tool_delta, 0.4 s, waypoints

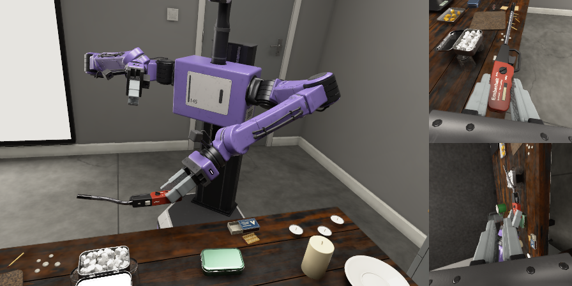R -211 278 824, 18 33 -93, -16 94 30, 13. L -66 433 590, -71 54 -45, -42 19 89, 33. Camera 553, 5 43 90, 99 -10 0

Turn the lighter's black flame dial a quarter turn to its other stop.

R488508511479505537500 L532589471514506535467
